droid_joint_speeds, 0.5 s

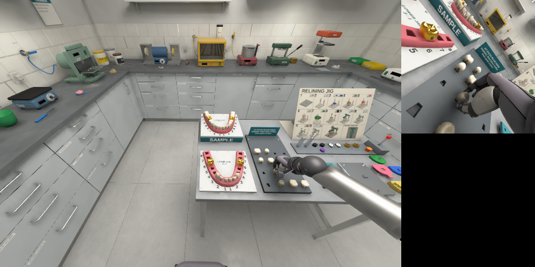R joints 120 87 48 109 -111 -45 32, 484 -345 23, 0 0 -100, 100 0 0, 11, tips 12 23 105, 12 55 106, 6 36 62, -8 34 55. Torso joints 763. Base. Camera 134 -1 567, 74 1 -67, 2 -100 0

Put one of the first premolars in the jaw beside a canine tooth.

[0.11, 0.04, 0.08, 0.04, 0.08, -0.18, -0.05, 1.00, 0.005, 0.025, -0.008, 0.004, -0.022, -0.008, 0.000, 0.000, -0.008, 0.000, 0.000, -0.006, 0.000, 0.000, 0.000, 0.000]
